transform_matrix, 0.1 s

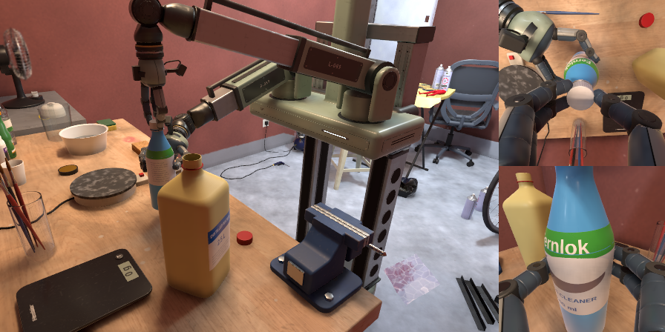R 680 16 160, 67 73 -11, 74 -67 0, 61, tips 0 -41 145, 12 37 146, -12 38 146. L 677 17 276, 0 0 -100, 12 99 0, 23, tips 0 21 145, 12 -19 146, -12 -21 146. Camera 982 761 529, -56 -71 -43, -79 62 1
right matrix: 0.071 0.739 0.670 0.680 0.081 -0.674 0.734 0.016 0.994 0.002 -0.107 0.160; gripper: 0.061; thumb: 0.000 -0.041 0.145; index: 0.012 0.037 0.146; middle: -0.012 0.038 0.146
left matrix: -0.992 0.123 0.002 0.677 0.123 0.992 -0.002 0.017 -0.002 -0.001 -1.000 0.276; gripper: 0.023; thumb: 0.000 0.021 0.145; index: 0.012 -0.019 0.146; middle: -0.012 -0.021 0.146

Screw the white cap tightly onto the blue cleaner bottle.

right matrix: 0.072 0.740 0.669 0.680 0.080 -0.673 0.735 0.015 0.994 0.001 -0.107 0.161; gripper: 0.046; thumb: 0.000 -0.016 0.140; index: 0.012 0.016 0.142; middle: -0.012 0.016 0.142
left matrix: -0.889 0.458 0.001 0.678 0.458 0.889 -0.002 0.019 -0.002 -0.001 -1.000 0.276; gripper: 0.008; thumb: 0.000 -0.001 0.136; index: 0.012 -0.002 0.140; middle: -0.012 -0.002 0.140
